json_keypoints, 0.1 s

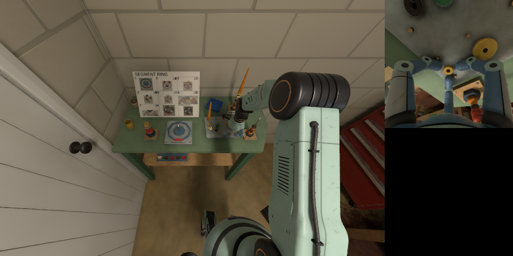R 529 50 17, 1 0 -100, 58 -82 0, 30, tips 0 -23 132, 20 12 132, -20 11 132. Base. Camera 42 223 714, 57 10 -82, 18 -98 0
{"arm": {"points": [528.4, 50.1, 136.8, 514.9, 70.8, 16.8, 543.6, 30.2, 16.8], "thumb": [0.0, -23.0, 132.1], "index": [19.6, 11.5, 132.1], "middle": [-19.7, 11.5, 132.0]}, "base": [0.0, 0.0, 0.000]}

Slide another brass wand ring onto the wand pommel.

{"arm": {"points": [528.2, 50.1, 134.4, 516.6, 67.8, 14.4, 541.0, 33.3, 14.4], "thumb": [0.0, -18.0, 133.1], "index": [15.6, 9.5, 133.1], "middle": [-16.7, 9.5, 132.9]}}
